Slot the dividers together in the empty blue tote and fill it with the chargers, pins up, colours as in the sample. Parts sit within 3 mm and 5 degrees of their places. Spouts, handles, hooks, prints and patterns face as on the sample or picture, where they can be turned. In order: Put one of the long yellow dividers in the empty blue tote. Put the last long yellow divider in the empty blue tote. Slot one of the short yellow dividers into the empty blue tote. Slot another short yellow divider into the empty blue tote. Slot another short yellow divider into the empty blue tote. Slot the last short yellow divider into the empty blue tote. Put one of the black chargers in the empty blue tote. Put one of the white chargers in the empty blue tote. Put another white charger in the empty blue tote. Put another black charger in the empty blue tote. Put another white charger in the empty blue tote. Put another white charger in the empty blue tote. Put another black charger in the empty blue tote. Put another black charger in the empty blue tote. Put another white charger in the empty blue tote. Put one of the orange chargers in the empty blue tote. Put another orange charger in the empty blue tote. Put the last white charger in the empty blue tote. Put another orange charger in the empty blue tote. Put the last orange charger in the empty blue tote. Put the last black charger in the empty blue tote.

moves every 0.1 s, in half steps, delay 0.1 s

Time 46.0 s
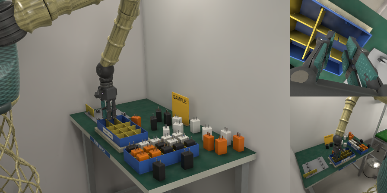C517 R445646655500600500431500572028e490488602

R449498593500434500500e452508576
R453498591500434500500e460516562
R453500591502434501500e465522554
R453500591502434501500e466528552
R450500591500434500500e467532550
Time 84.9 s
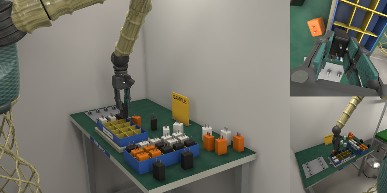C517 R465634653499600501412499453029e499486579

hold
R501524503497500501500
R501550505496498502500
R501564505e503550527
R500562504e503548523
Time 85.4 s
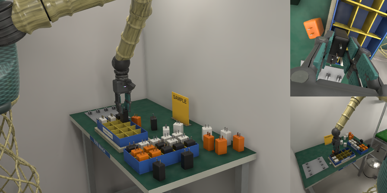C517 R465641654498600499412497452029e499490583

R498548499
R498530499
R498514499
hold
hold
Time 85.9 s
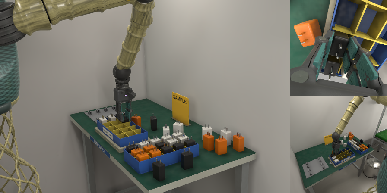C517 R465650654498600499412498453029e499498587

R499502502500500500510
R499500502500500500504
hold
R500496500
R498494499
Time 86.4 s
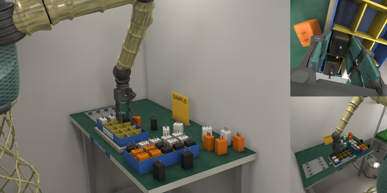C517 R465650654497600499412497453039e499498587

R500490500
R500474500
R503458499500500500518e503472474
R524452491500496500500e508472458
R553458480500490500500e513474441
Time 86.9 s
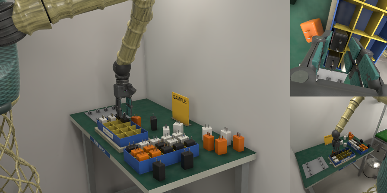C517 R466643653498600500412498452045e499494584

R580470469500482500500e517486429
R597482463500476500500e519498423
R604490463500474500500e519506423
R604496463501472498500e518514425
R605500461501470498500e515516430
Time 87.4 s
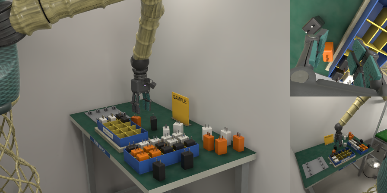C517 R491637645498600500424498436051e504492565

R605502461501470498500e511518440
R604504463501470498500e510524446
R601506463499474497500e508524454
R592510467499480497500e506526465
R578512473501484498500e505522475
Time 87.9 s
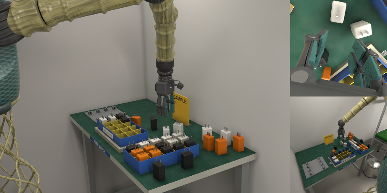C517 R520638634498600500443499418051e507498548

R553518480501490498500e503518486
R531518490e503518495
R512512495
hold
R499498502
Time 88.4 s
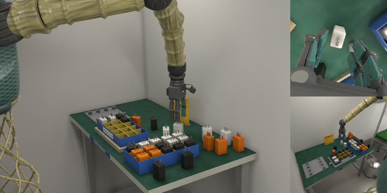C517 R530643630499600500448500414051e508503544

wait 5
R497498501
hold
hold
hold
R499522502500494500496
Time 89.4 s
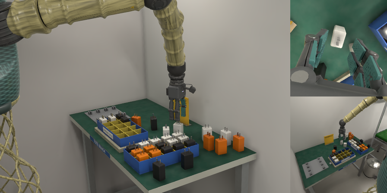C517 R530643630499600501448500414051e508503545

R499544502500490500500
R499548502500492500500
R499536502
R498518499
hold
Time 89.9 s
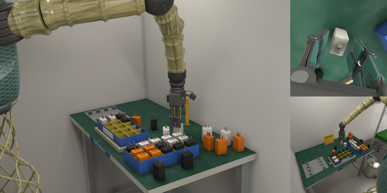C517 R530652630499600500453500412047e509508549

hold
R497498501500500500470
hold
R500498500
hold
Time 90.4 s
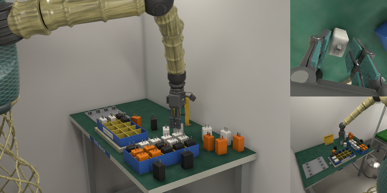C517 R530652630499600500453500412031e509508549

hold
hold
R497474501e499486486
R495446501500502500500e498472476
R480420507500508500500e494452474
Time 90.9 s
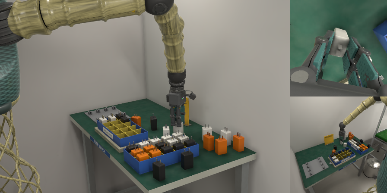C517 R530649630499600501453500412029e509507548

R457408510498516499500e492444474
R433416517498520499500e489440487
R412436521499522502500e489446503
R398458525499524502500e489454519
R388476526499526502500e490464533
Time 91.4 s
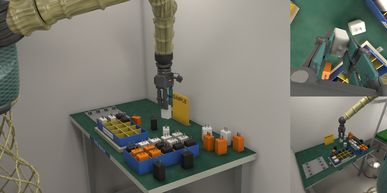C517 R514628634500600501439500421029e506493543

R386488527499526502500e490470545
R387492528500526500500e489476556
R387496528502526501500e487478559
R386498527501524503500e487482564
R387500528499522502500e486488568
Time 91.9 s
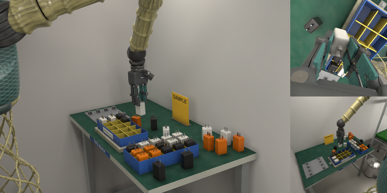C517 R483626641500600501421500439029e503484556

R390506527500522500500e484492572
R401516524502518501500e484502572
R417522520501514503500e488514565
R447528511
R475530504
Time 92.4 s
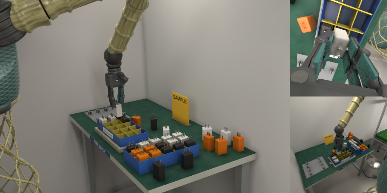C517 R457630648499600501412500452029e499483576

R490520501
hold
hold
hold
hold
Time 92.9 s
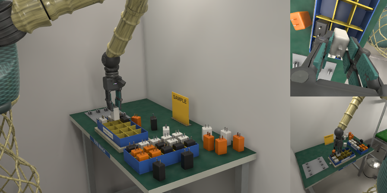C517 R455633648499600501412499453029e499486580

hold
hold
hold
R501500498
hold
hold
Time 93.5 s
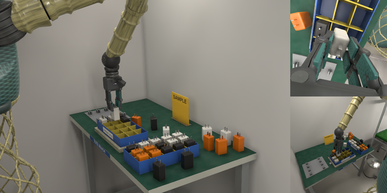C517 R455634648499600501412499452029e499486580

hold
R501524503499500502500
R501552503498500503500e504542521
R501566503e505552524
R501562503e502548524
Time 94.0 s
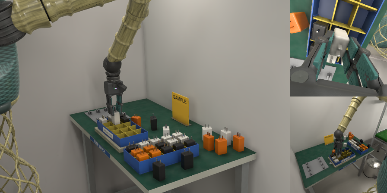C517 R455641648497600500412497453029e499490583

R498546499e501536519
R498530499
R497514501
hold
hold
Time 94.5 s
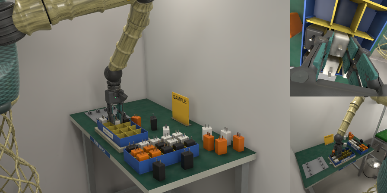C517 R455650648497600500412497453029e499498587

R500502500500500500510
R500500500500500500504
R499498502
R499494502
R498494499
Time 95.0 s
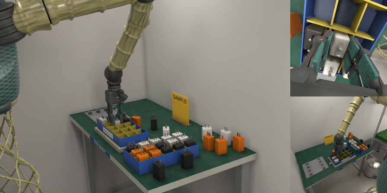C517 R455650648497600500412497453033e499498587

R498490499
R500472500
R504454500500500500518e501468478
R523454492500496500500e506468462
R548466484500490500500e510474450
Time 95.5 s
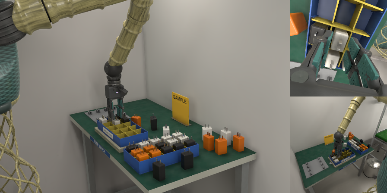C517 R456643648497600500412498452038e499494584

R578482473500482500500e515484433
R602494466500474500500e519494423
R611500462500468500500e519504423
R610500464501464498500e517508427
R610502464501462498500e514512432
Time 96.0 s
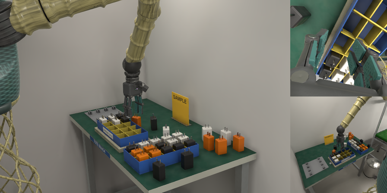C517 R481640640497600500425498433051e504491566

R610500464501460498500e512516431
R610500464501458498500e511520433
R610500464501458498500e509522440
R610500464499458497500e507524447
R610500464499458497500e505526450
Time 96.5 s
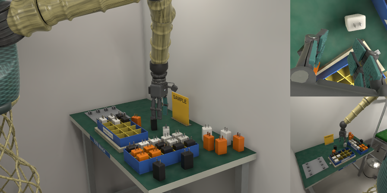C517 R512640630498600500456499410051e507496547

R610500464501460498500e504526456
R609500466501462498500e504526465
R609500466501464498500e503526474
R607504466501468498500e503530479
R599504467499474497500e503532483
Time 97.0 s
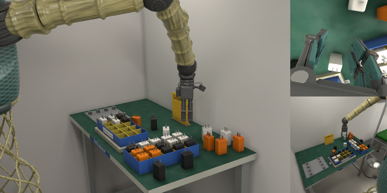C517 R546640618498600501493500400051e508505535

R586506471499478497500
R562508480
R541508489501496498500
R517506494
R503500499
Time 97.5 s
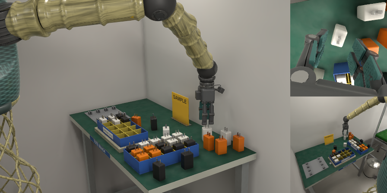C517 R562643613498600500504500400051e509511534

hold
hold
R499500502
hold
R497502501500500500496
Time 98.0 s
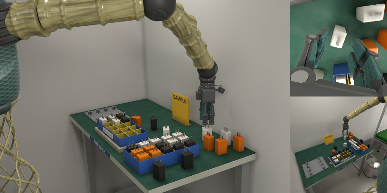C517 R562643613499600500504500400051e509511534

R497522501
R499542502
R499546502
R502534501
R500518500501502498500
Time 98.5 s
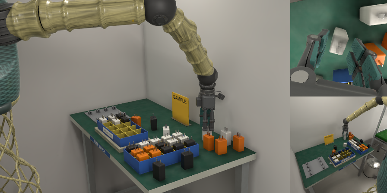C517 R562652613499600500504500400047e510516539

hold
hold
R497498501498500499470
hold
R500498500
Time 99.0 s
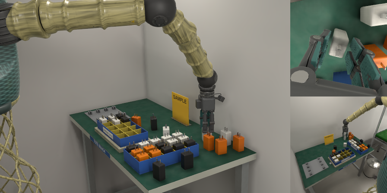C517 R562653613499600500503500400031e510516539

hold
hold
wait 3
R497496501
hold
hold
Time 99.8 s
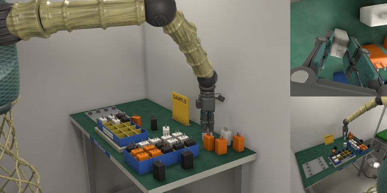C517 R562653613499600500503500400029e510516539

R497498501
hold
R497494501
R497472501e499492481
R495444501500502500500e497472473
R476418505502510501500e495452468
R455406511500518500500e491438463
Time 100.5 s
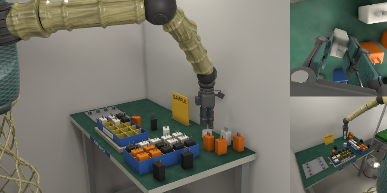C517 R562647613500600500502500400029e509513536

R427416518500524500500e490438469
R406436524499526502500e490446481
R392460528499528502500e491454495
R386476530499530502500e493462508
R384488530499532502500e495466518
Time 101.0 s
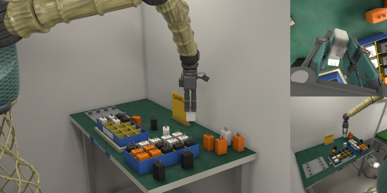C517 R541628618500600501481501402029e507497529

R382494529499534502500e496470528
R382498529499534502500e496474535
R382498529499534502500e496474539
R384498530499536502500e496474544
R384498530500536500500e494476554
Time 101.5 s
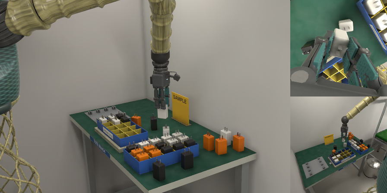C517 R509626626500600500451500413029e505489537

R384498530502534501500e493478556
R383498528501532503500e491482564
R383498528499532502500e491486568
R385500529500530500500e490490575
R385500531500528500500e488494578
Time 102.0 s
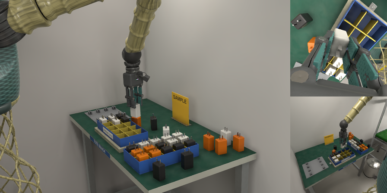C517 R474626635500600500424500435029e502482558

R386504530501526503500e487502580
R396514526501522503500e488512578
R415522520502516501500e487522571
R444530514500510500500e493528553
R473530507
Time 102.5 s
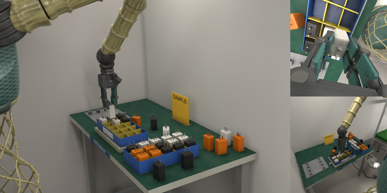C517 R449629642500600501413500451029e499484576

R490518501
R497506501
hold
hold
hold
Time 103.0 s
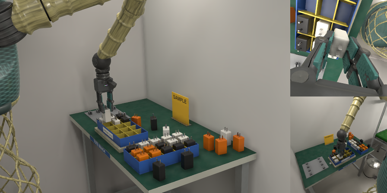C517 R445633643499600501412500453029e499488581

hold
hold
R501500498
hold
hold
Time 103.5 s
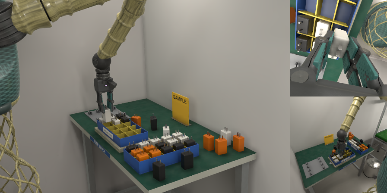C517 R445634642499600501412500453029e499488581

hold
R500526500501500503500
R500552500
R502564501e506552522
R501564503e507552520
R498550499e503542515
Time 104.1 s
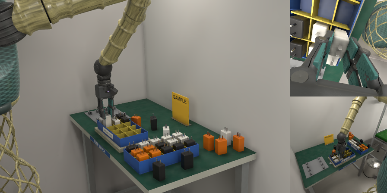C517 R445643643498600500412499453029e500495584

R498530499500500500500e502524508
R498512499
hold
hold
hold
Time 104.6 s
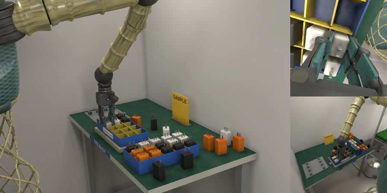C517 R445650643498600500412499453029e500501586

R500502500500500500510
R500500500500500500504
hold
R500498500
R500496500
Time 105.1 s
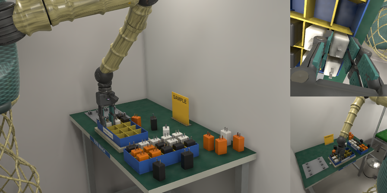C517 R445651643498600500412498453033e500501586

R498490499
R498470499
R502450501500500500518
R518446505500502500500e501458470
R539454508500506500500e504466461
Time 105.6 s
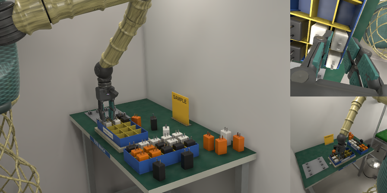C517 R446643643498600501412499453038e500496584

R573470517500514500500e508478458
R602486523500522500500e510492458
R614496526498526499500e511504460
R616500527498528499500e510512471
R617500530499530497500e509514475
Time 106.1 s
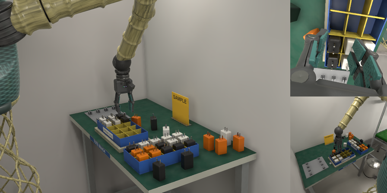C517 R471637648498600500405498469051e502491573

R615504529501528498500e509520480
R605510525501524498500e507524492
R592514520499518497500e505524499
R566520514499510497500
R536522509501504498500
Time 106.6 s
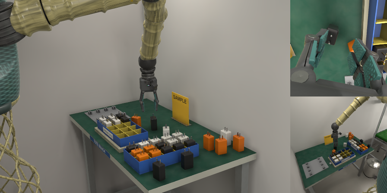C517 R499640655499600500400499491051e504497569

R513512505
R502504501
hold
hold
hold
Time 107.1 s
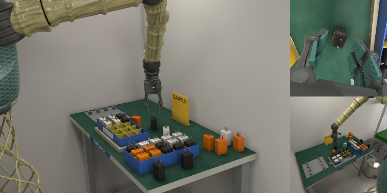C517 R502642655499600500400499492051e505500570

hold
R497498501
hold
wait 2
R496524500500502500500
R494546499500504500500
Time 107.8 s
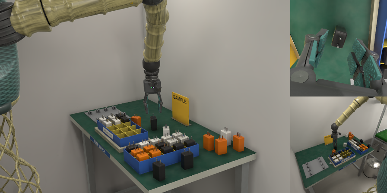C517 R502643656499600501400499492051e505500570

R496548500e501532519
R499534502e501526510
R500518500
hold
hold
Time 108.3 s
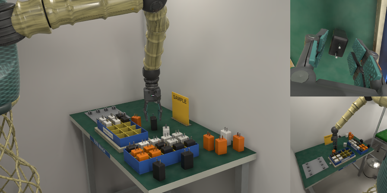C517 R502652655499600500400499494051e505506574

R497500501500500500466
R498500499
R500498500
hold
hold
